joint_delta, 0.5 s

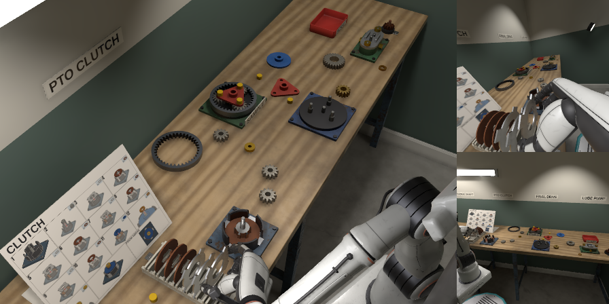R joints -81 11 113 -90 108 149, 374 389 122, 71 17 -68, 33 -94 11, 65, tips 21 8 177, 21 127 178, 9 61 95, -14 58 84, -30 57 76. Torso joints 399. Base. Camera -159 778 1275, 53 -42 -73, -62 -78 0

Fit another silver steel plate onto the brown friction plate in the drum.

R686383499662436210485t502510500i500491500m500501495r499501496l500501497 B500500500
